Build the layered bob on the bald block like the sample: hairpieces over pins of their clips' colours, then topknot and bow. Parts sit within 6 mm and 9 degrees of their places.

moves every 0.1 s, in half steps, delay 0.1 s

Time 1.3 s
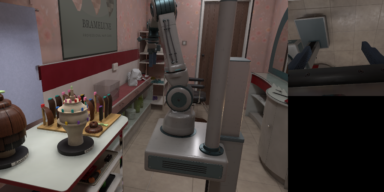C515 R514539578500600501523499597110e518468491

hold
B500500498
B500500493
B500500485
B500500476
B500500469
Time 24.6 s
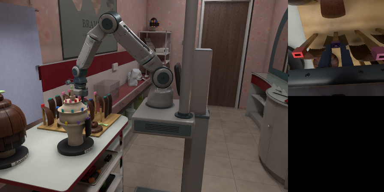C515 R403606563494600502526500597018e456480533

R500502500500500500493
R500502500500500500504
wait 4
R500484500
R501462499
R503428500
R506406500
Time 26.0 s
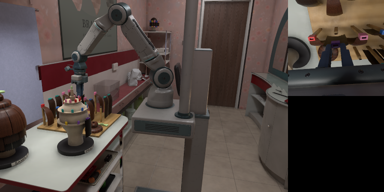C515 R404579562494600502526500597018e474467531

R543454446500478500500
R556492425500468500500
R562520414500464500500
R563530415500464500500
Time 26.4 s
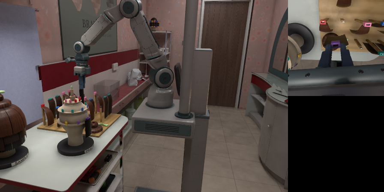C515 R411571552493600500512500599018e484462530

R563534418500466500500
R562534417500466500500
R562534417500464500500
R562534417500464500500
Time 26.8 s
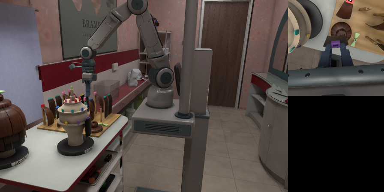C515 R423578535493600499487500599018e491459528

R562532417500466500500
R560532421499468501500e515498478
R548526438497474500500e510500479
R534518457499482499500e506502486
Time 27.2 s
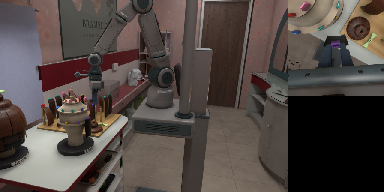C515 R436585518493600498463499593018e495458524

R515508478500490500500e502502496
hold
hold
R501500501
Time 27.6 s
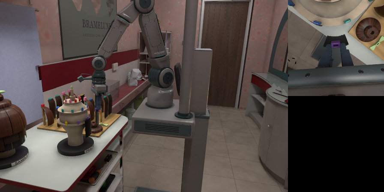C515 R440587511493600497455500589018e496458523

R497500500
R479502490
R460504480499502499500
R455506479
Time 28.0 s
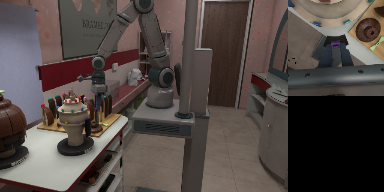C515 R438587511493600497455500590018e495459522

R466506485
R482506492
R490508495
R494510497
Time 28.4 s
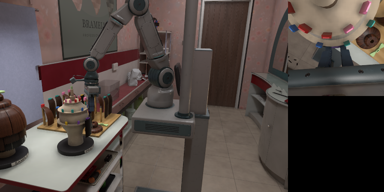C515 R431589508494600497456500590018e489461519

R500512500
R501514501
R500516500
R500516500
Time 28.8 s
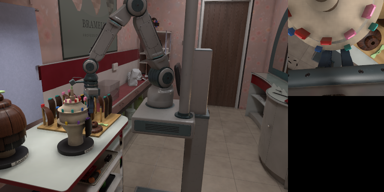C515 R431591508494600496456500590018e487462518

R500516500
R500510500
hold
R500504500
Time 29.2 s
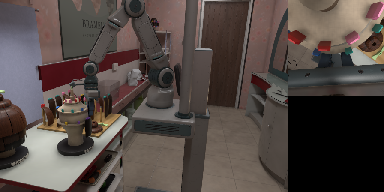C515 R431594508493600497456500590018e485463517

hold
R500504500500500500510
R500504500500500500507
hold
hold
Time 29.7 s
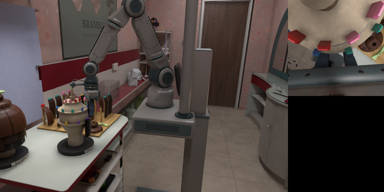C515 R431594508493600497456500590026e485463517

hold
hold
R514486509
R525468523501502499503
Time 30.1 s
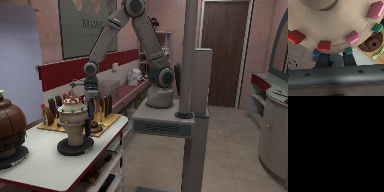C515 R431594508493600497456500590026e485463517

R510466554500514500500
R482480580500526500500
R456496596500534497500
R446500598500536497500
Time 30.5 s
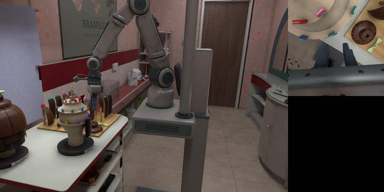C515 R432588517493600497464500593029e490460523

R445500599500536500500
R446500598500536500500
R446502600501536499500e454520513
R445502599501536499500e452524513
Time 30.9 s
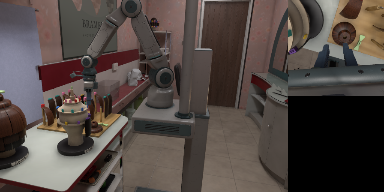C515 R422588538494600498489501599029e482463527

R445502599501534501500e450526517
R445500599501534501500
R445500599500532500500
R446502598500526500500
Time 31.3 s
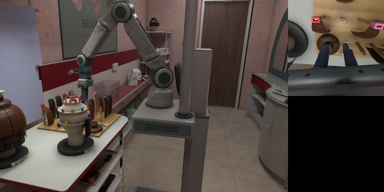C515 R411589558494600501514500599029e472468531

R446504598500516500500
R446506598500508500500
R445516596
R446528595
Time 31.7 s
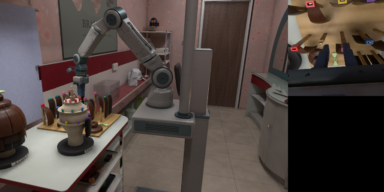C515 R401589578495600501527500596029e461476539

R451540591
R454544585
R463540568
R473528547
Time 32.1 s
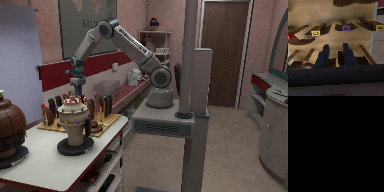C515 R391596597495600501527500596029e451488551

R488514522
hold
R500500500
hold
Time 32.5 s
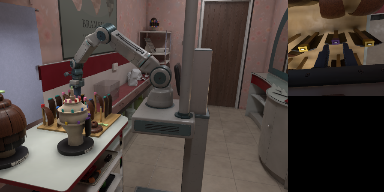C515 R388600604495600501527500596029e447494556

R500502500
R500516500
R501528499
R500530500
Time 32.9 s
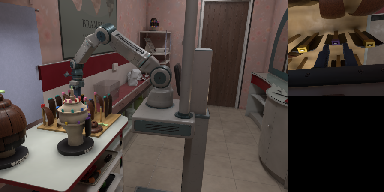C515 R388602604495600501527500596029e447494556

R500520500
hold
hold
R500502500500498500484
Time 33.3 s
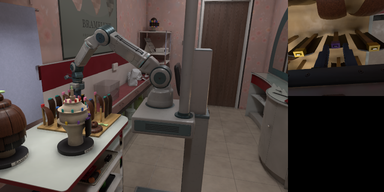C515 R388605604495600501527500596029e446496556

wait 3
R500500500500500500493
R500500500500500500504
hold
hold
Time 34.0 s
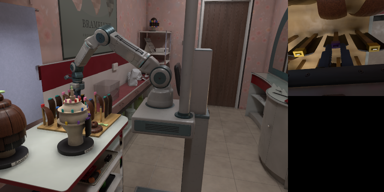C515 R388606604495600501526500597018e446496556

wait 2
R500480500
R501456499
R504420499e523462481
R504398499
R501384499
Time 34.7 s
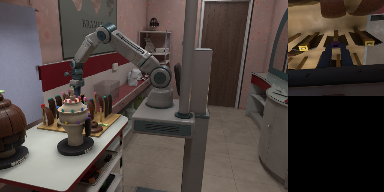C515 R388595604494600501526500597018e450489553

R503386497
R512394481
R525410457
R540436429
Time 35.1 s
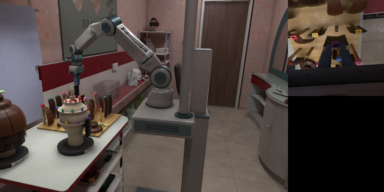C515 R389575602494600501526500597018e456482551

R551462411
R555478401501500499500
R557484400
R558492398500500500500
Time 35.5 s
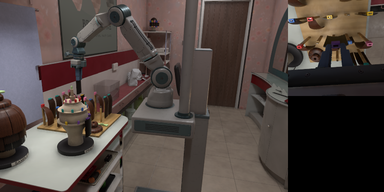C515 R399564582494600502526500597018e473468538

R558502398
R558506398
R557506400500502500500
R557506400500510500500
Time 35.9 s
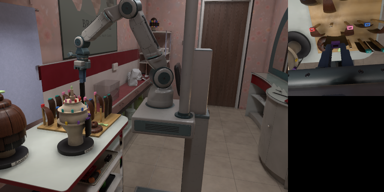C515 R409565564494600502526500597018e483462533

R557504400500516500500
R558502398499522499500
R559502400499524499500
R558502401500526500500
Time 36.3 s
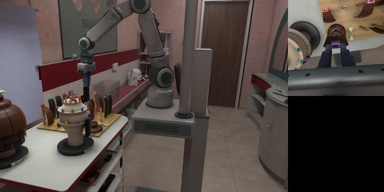C515 R420566543494600502536500593018e496458530

R557500400500528500500
R557500400500528500500
R555500398500528500500
R550500398500528500500
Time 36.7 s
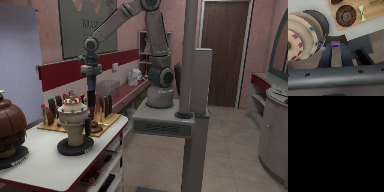C515 R432566522494600504553500585018e506455529

R540502394500528500500
R524512392499528501500
R506526393499526501500e475514436
R487546399499526499500
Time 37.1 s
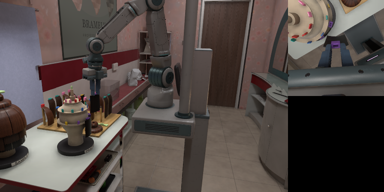C515 R440568498495600505570500572018e506456522

R473562407499524499500
R461572418499522501500
R455572429499520501500
R460560447499516501500
